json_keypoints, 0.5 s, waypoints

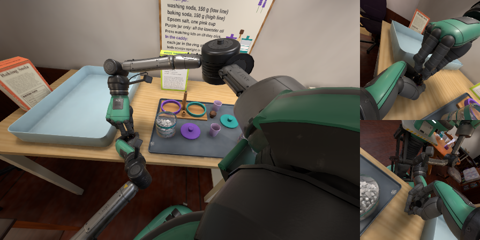R 457 -142 87, -3 -4 -100, -78 62 -1, 14, tips 16 29 124, 24 58 126, 7 59 125, -10 43 56, -22 42 51. L 469 -153 31, 60 -70 -39, -76 -65 1, 0, tips 17 -37 122, 17 -52 122, 6 -46 60, -10 -43 55, -22 -42 51. Base. Head -42 42. Camera 114 -56 495, 46 -50 -73, -66 -74 8
{"right": {"points": [460.5, -137.1, 206.5, 470.7, -152.8, 86.7, 444.1, -131.8, 86.5], "thumb": [15.7, 29.3, 124.5], "index": [24.1, 57.6, 125.6], "middle": [6.8, 58.7, 125.3], "ring": [-10.0, 43.0, 55.7], "little": [-21.9, 41.9, 50.8]}, "left": {"points": [397.7, -68.6, 77.8, 461.5, -159.2, 30.6, 476.7, -146.2, 30.4], "thumb": [17.3, -37.4, 121.7], "index": [17.1, -51.6, 122.0], "middle": [6.1, -46.2, 60.2], "ring": [-9.9, -42.9, 55.4], "little": [-22.0, -42.2, 50.6]}, "base": [0.0, 0.0, 0.000], "head": [-0.733, 0.734]}

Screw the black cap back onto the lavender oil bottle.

{"right": {"points": [458.7, -140.7, 197.7, 466.4, -147.6, 77.7, 450.3, -134.9, 77.7], "thumb": [17.8, 42.7, 121.2], "index": [22.2, 49.2, 122.8], "middle": [6.7, 55.3, 124.3], "ring": [-10.0, 42.6, 55.9], "little": [-21.1, 41.1, 51.3]}, "left": {"points": [398.1, -68.3, 76.3, 461.9, -158.9, 29.2, 477.1, -145.8, 28.9], "thumb": [14.1, -65.6, 107.6], "index": [20.4, -35.3, 114.1], "middle": [6.2, -45.3, 62.6], "ring": [-10.2, -42.5, 55.8], "little": [-21.8, -42.3, 50.7]}, "base": [0.0, 0.1, 0.001]}
